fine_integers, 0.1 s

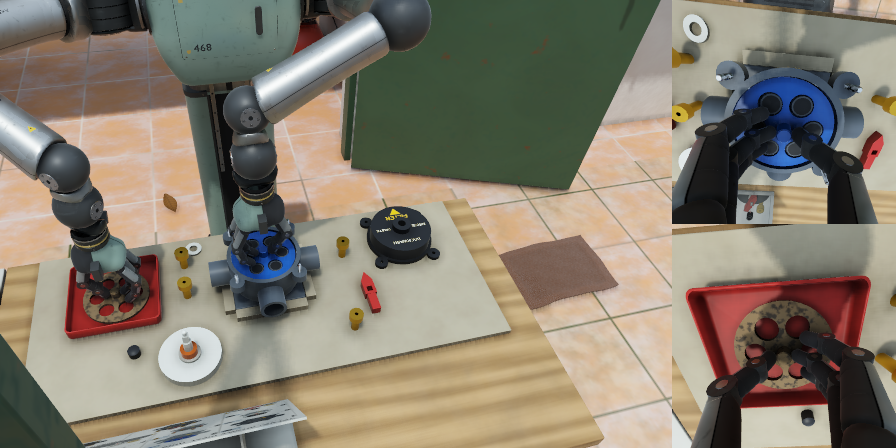R 475 -297 42, -1 0 -100, -1 100 0, 17, tips 0 -18 146, 23 26 147, 0 16 148, -23 26 146. L 492 -5 111, 0 1 -100, -1 100 1, 17, tips 0 18 145, 23 -26 147, 0 -17 146, -23 -26 147. Base. Camera 1189 -75 930, -65 20 -73, 25 97 4
47468,-29660,4242,120,-31359,-11,1670,0,-1803,14575,2303,2646,14661,0,1637,14810,-2303,2631,14650,49167,-461,11112,91,-31380,-206,1686,0,1801,14473,2303,-2570,14699,0,-1655,14642,-2303,-2617,14652,0,0,0

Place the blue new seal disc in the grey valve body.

47390,-29615,4333,118,-31359,-7,2899,0,-2703,14475,2303,3345,14661,0,2437,14710,-2303,3331,14650,49163,-468,11115,92,-31382,-206,3133,0,2801,14473,2303,-3270,14699,0,-2655,14642,-2303,-3317,14652,5,-1,2
